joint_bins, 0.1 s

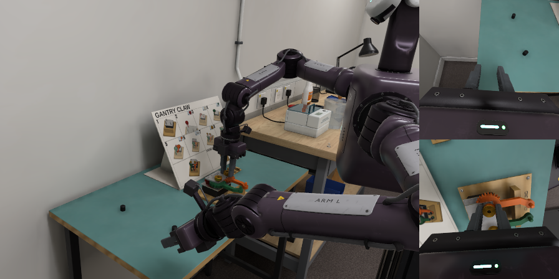R joints 101 33 -114 100 -71 6 89, 477 -144 84, 0 0 -100, -91 40 0, 25. L joints 97 99 -124 125 -17 -12 -101, 483 319 115, 71 -27 -65, -36 -93 0, 32. Torso joints 737. Base. Camera 229 920 604, 27 -90 -35, -95 -31 6

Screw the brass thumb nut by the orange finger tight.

129 128 128 128 127 129 172 30 129 129 129 129 126 128 129 73 126 128 128 128
